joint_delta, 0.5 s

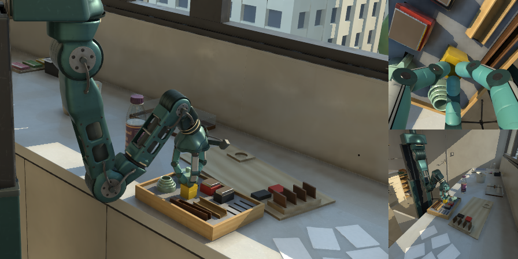R joints -6 7 137 12 -105 168, 401 54 955, 0 0 -100, -91 -41 0, 9, tips 0 -13 153, 10 6 153, -11 6 153. Torso joints 695. Base. Camera -145 -1353 1663, 34 87 -35, 94 -34 7

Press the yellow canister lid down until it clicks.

R496545525501428516501t500501500i501500499m500500499
